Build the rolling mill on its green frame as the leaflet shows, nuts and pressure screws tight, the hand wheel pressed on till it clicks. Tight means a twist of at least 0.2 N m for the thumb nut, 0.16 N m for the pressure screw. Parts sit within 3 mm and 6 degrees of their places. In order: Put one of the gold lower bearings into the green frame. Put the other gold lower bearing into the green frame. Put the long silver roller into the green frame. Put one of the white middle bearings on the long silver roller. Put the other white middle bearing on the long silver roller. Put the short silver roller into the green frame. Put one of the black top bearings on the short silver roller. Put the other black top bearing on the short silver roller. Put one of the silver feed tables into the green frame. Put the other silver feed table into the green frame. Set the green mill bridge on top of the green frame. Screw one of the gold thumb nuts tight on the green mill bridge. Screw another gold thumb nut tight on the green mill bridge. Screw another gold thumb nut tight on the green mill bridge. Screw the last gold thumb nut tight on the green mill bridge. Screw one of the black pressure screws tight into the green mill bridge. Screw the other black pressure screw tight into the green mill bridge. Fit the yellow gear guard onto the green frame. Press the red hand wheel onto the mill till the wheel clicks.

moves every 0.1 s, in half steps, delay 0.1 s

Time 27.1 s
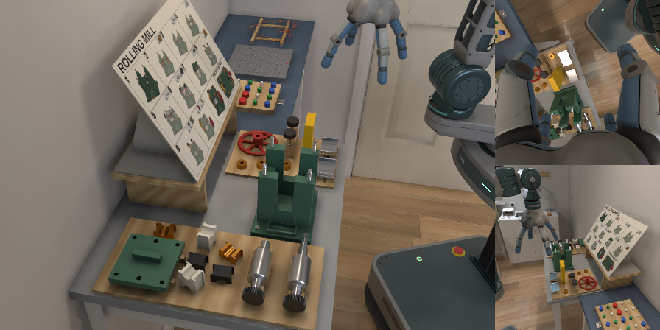C539 R568637515500600500523500403160t500407658i593500658m500593658r407500658e637589523

hold
R500494500
R500480500e500482500
R500464500e500464500
R500452500e500454500
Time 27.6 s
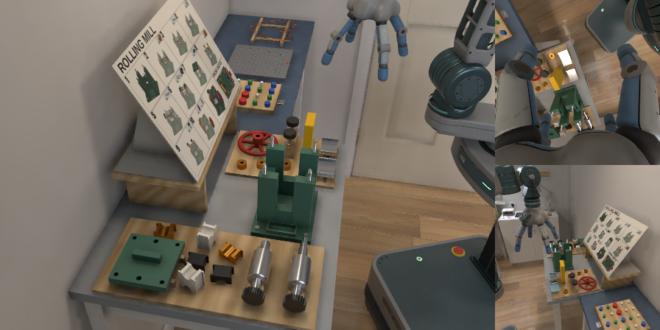C539 R568634515500600500523500403160t500407658i593500658m500593658r407500658e637588523

R500450500e498456499
R500452500e498458499
R500462500e500458500
R500476500e504462502
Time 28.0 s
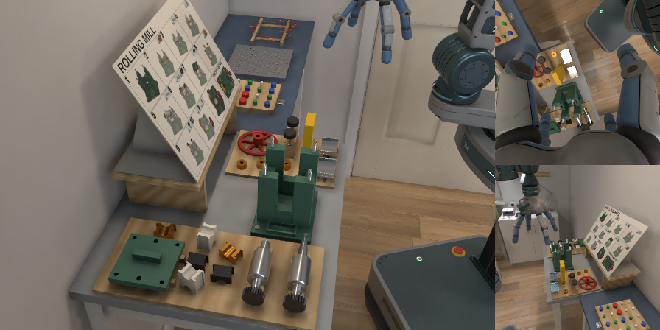C539 R568624515500600500523500403160t500407658i593500658m500593658r407500658e637579523

hold
hold
hold
hold
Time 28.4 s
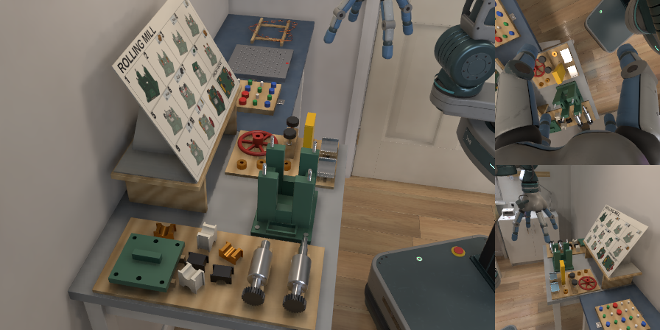C539 R568622515500600500523500403160t500407658i593500658m500593658r407500658e637574523

hold
hold
B500500506
B500500517
B500500531
